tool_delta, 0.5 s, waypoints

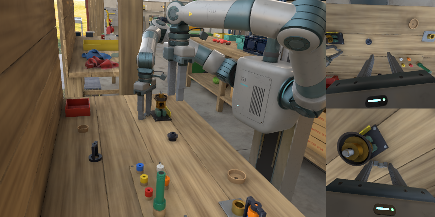R -65 480 1143, 0 100 0, -43 0 -90, 60. L 55 274 843, 0 100 0, 43 0 -90, 50. Base. Camera 494, 2 36 93, 100 -5 0

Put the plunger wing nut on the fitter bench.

R500500500500500500481 L500500500500500500500 B500500500
